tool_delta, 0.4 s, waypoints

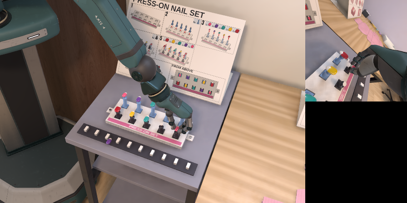R 95 783 649, -1 100 -2, 92 0 -38, 7, tips 15 35 125, 24 58 125, 7 58 125. Base. Camera 828, 2 72 70, 100 -2 0

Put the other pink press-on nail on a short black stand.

R500501501500500500498t499500500i500499500m500499499
